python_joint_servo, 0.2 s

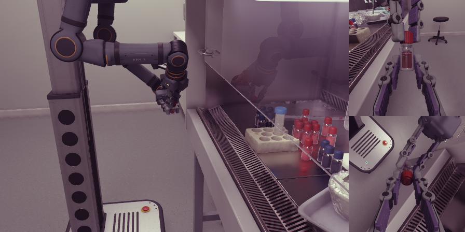R joints -28 -2 117 29 -90 45, 274 -92 894, -1 52 -86, 72 60 35, 22. L joints -15 -6 64 84 -78 47, 273 -55 848, 12 -99 -12, -99 -11 -5, 25. Torso joints 880. Camera 162 -1139 1249, 10 92 -37, 99 -12 -2
right.servo_j([-0.496, -0.040, 2.043, 0.508, -1.572, 0.779])
right.gripper.move(0.022)
left.servo_j([-0.265, -0.101, 1.120, 1.467, -1.358, 0.814])
left.gripper.move(0.025)
torso.move(0.880)

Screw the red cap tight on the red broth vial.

right.servo_j([-0.500, -0.039, 2.044, 0.507, -1.564, 1.360])
right.gripper.move(0.000)
left.servo_j([-0.266, -0.100, 1.121, 1.465, -1.360, 0.811])
left.gripper.move(0.014)
